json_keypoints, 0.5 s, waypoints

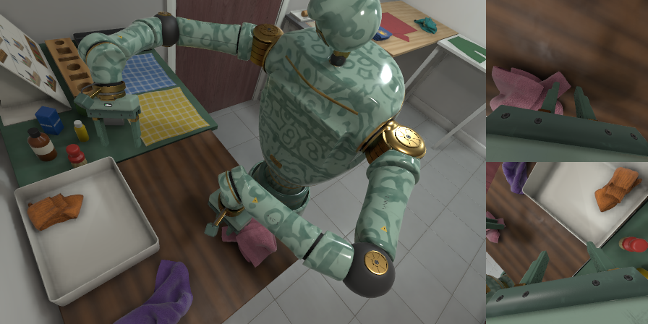R 592 -214 163, 12 39 -91, 76 -63 -17, 74. L 456 94 43, -1 3 -100, 11 -99 -3, 30. Base. Camera 714 263 716, -51 -37 -78, -76 62 21
{"right": {"points": [578.0, -260.0, 272.9, 556.7, -184.3, 170.9, 627.9, -242.9, 155.4]}, "left": {"points": [458.0, 90.3, 162.6, 459.1, 69.3, 41.9, 453.5, 118.7, 43.5]}, "base": [0.0, 0.0, 0.000]}

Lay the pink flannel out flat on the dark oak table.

{"right": {"points": [476.2, -297.6, 256.3, 429.9, -208.9, 175.2, 521.8, -221.4, 163.0]}, "left": {"points": [459.0, 89.9, 138.5, 460.2, 68.9, 17.7, 454.6, 118.3, 19.3]}, "base": [0.0, -0.1, 0.000]}
